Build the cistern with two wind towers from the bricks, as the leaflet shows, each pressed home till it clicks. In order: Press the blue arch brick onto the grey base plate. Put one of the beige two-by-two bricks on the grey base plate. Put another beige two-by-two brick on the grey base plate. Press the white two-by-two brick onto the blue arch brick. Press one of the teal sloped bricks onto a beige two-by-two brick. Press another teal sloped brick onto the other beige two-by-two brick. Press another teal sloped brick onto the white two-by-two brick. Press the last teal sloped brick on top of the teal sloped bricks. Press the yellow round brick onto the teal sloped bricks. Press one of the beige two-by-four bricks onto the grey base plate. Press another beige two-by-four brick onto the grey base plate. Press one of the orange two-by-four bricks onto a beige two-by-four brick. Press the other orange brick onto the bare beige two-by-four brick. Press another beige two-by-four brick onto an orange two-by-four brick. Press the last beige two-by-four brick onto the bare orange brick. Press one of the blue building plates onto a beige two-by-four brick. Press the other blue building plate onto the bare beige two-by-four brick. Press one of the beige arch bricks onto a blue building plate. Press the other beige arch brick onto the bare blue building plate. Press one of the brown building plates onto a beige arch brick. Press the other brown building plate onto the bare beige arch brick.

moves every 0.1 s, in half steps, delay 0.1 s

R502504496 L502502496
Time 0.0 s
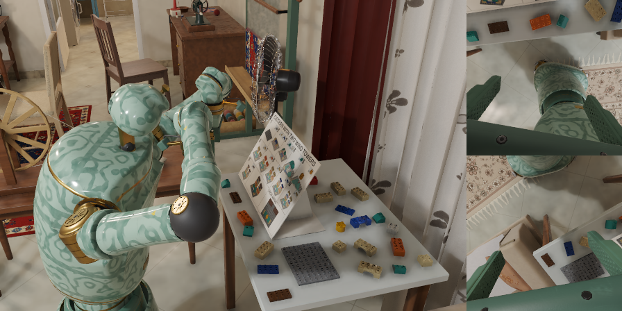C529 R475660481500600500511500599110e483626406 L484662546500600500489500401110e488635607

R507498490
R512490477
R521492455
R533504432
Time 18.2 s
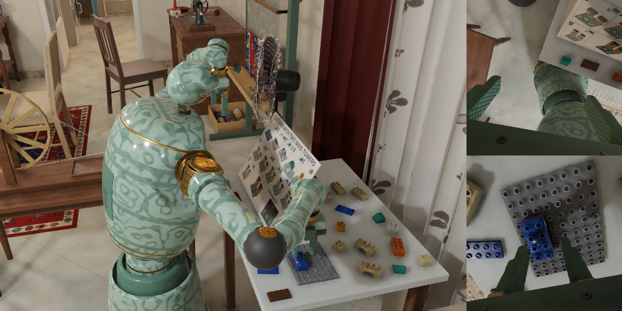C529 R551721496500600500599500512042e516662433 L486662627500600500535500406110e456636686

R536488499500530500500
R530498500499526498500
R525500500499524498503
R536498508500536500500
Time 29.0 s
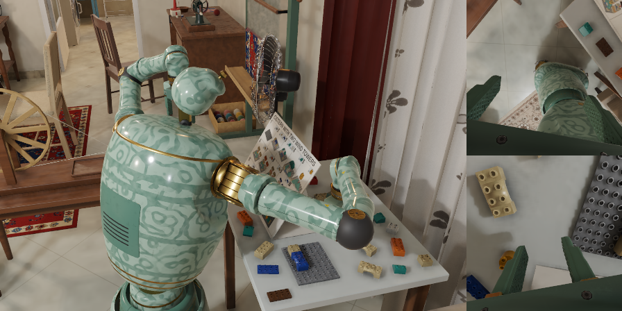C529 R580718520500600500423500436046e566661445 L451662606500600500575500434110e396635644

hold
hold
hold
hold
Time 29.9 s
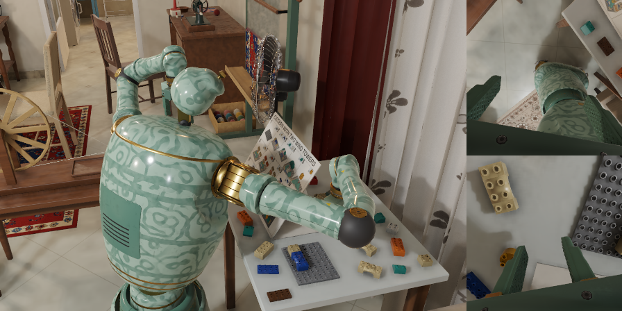C529 R580718521500600500424500435046e567661446 L450662606500600500575500434110e395636643

R518486490500490500500
R542488482500480500500
R568498474500470500500 L498500494
R584504468500464500500
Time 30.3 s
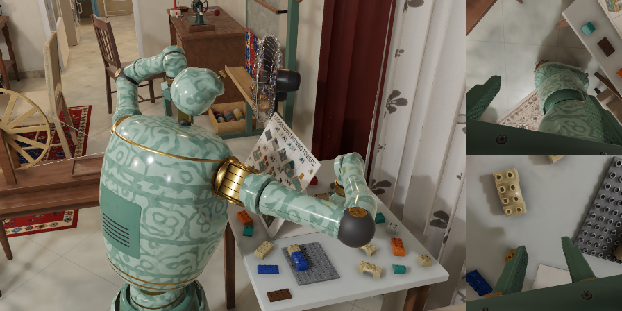C529 R585716519500600500430500429046e566660446 L450662606500600500575500434110e395636643

R590508466500460500500
R592508464500458500500
R592508466500456498500
R594508466500456498500
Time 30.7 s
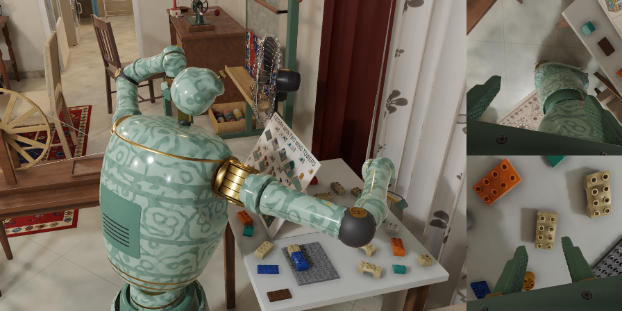C529 R605717513499600500453499412046e567661447 L450662606500600500575500434110e395636643

R594510466500458500500
R592508466500458498500
R590508466500458498500
R584510468498462498500
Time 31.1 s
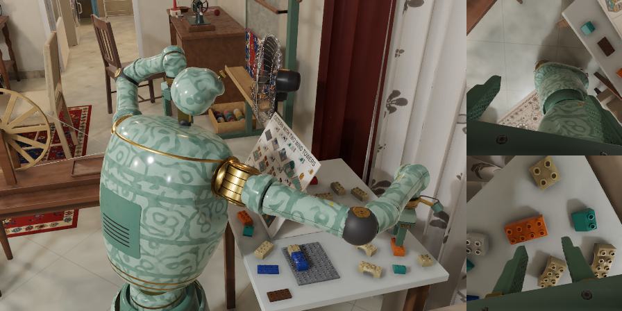C529 R626718507499600500484500401046e571665454 L450662606500600500575500434110e395636643

R574512474498466498500
R548518482500476498500
R522520488500486498500
R506514492
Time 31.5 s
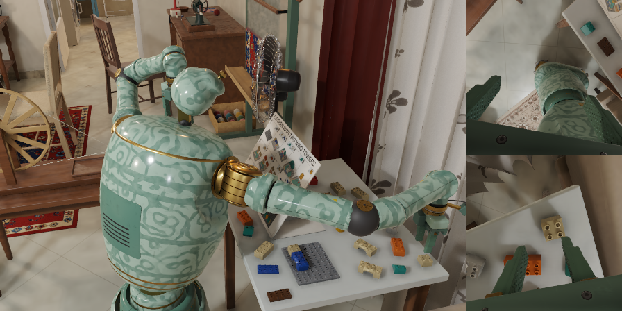C529 R642720502499600500509501400046e576667465 L450662606500600500575500434110e395636643

hold
R496502498500500498500
hold
R494504496
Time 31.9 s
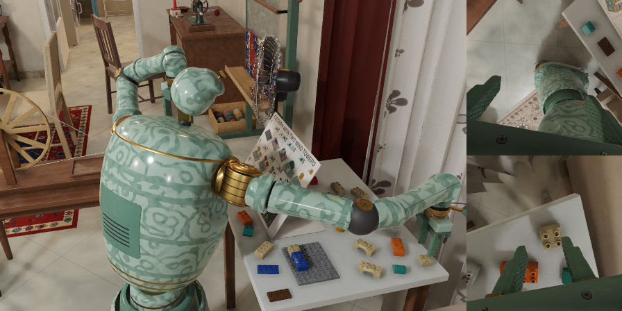C529 R644722501499600500511500401046e576668466 L450662606500600500575500434110e395636643

R492508488
R490514482
R490528484
R492538490
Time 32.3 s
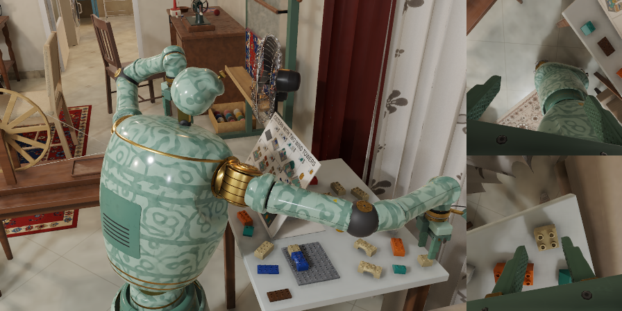C529 R643724499500600500511500401046e575668464 L450662606500600500575500434110e395636643

R494538494
R494530498
R492518498
hold
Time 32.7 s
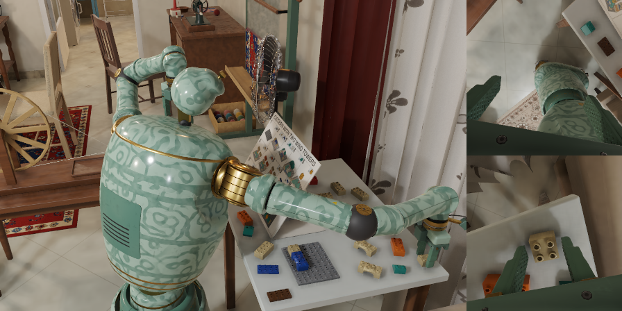C529 R643731498499600500511500401046e575671464 L450662606500600500575500434110e395636643

hold
R494500498500498500460
R496500498500498500460
R494502498500500500466
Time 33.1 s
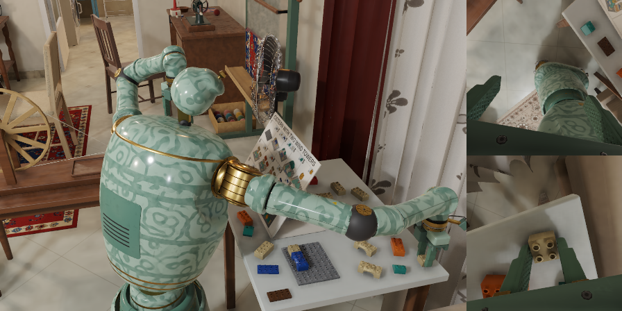C529 R643731498499600500512500401031e575671464 L450662606500600500575500434110e395636643

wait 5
R494504496
hold
hold
R494500498 L498496494
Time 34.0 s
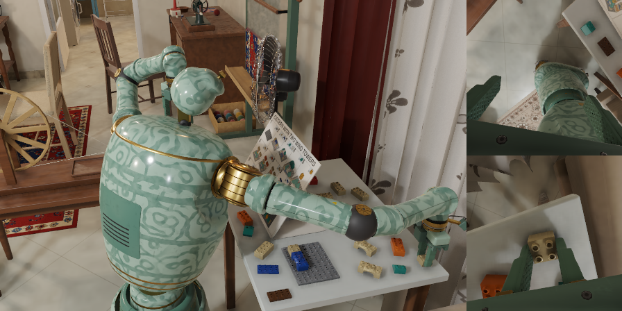C529 R643731498499600500512500401031e575671464 L450662606500600500575500434110e395636643

R494486498502500498500e508492536 L498484494e502488498
R494466498e504474540 L496468492502500498500e498470492
R492450496e504464546 L494454492e494456488
R492446496e504462548 L496446494e496452486
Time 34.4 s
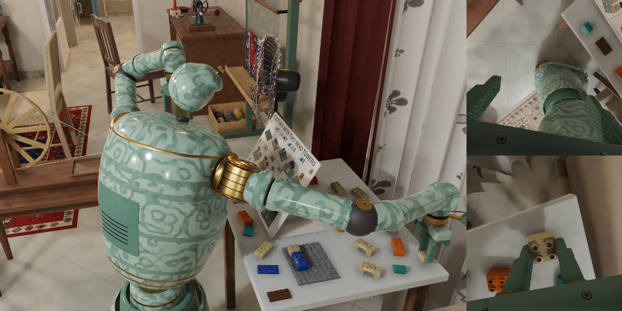C529 R643725498500600500512500401031e574667464 L449657606500600501575501434110e394632641

R494452498e504464550 L500450496e498454488
R494462498e504468554 L500460496e500462490
R492464498e504468556 L500464496e500464492
R492462498e502466558 L500464496e500464492
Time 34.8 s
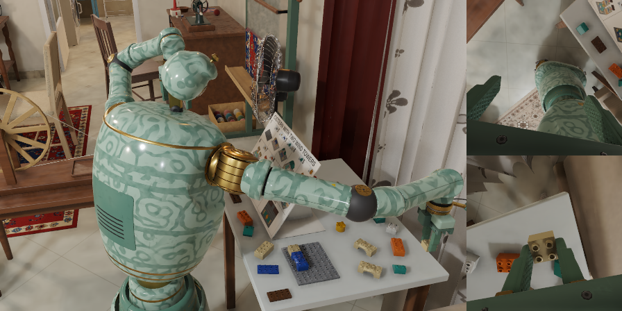C529 R643715498500600500512500401031e573657466 L449646606500600501575500434110e391621638

R490462498e502466562 L498462498500500500500e500462492
R488468498e500464568 L500464498e502462492
R488480498498500500500e502470574 L500478498e504472494
R490494498e504486568 L502492498498500500500
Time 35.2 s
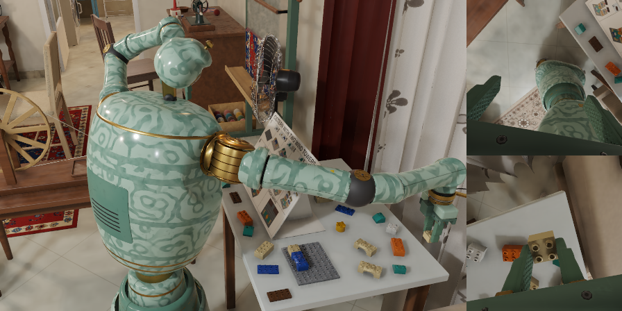C529 R643707498500600500512500401031e572648469 L450638606500600501575501434110e389612635

R488502498500500500500e506500556
L500502496500500500500
hold
L496498494
